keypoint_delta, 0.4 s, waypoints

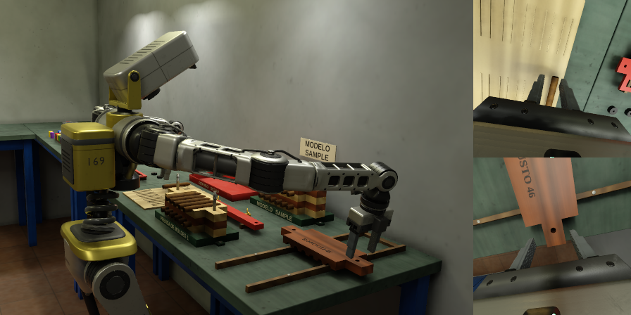R 337 463 1153, -11 98 17, 85 0 53, 68. L -287 472 1932, -20 98 -5, -53 -6 85, 30. Base. Camera 1400, 1 19 98, 100 -3 0

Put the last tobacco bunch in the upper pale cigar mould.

R500500500 L502508516500499504500501504
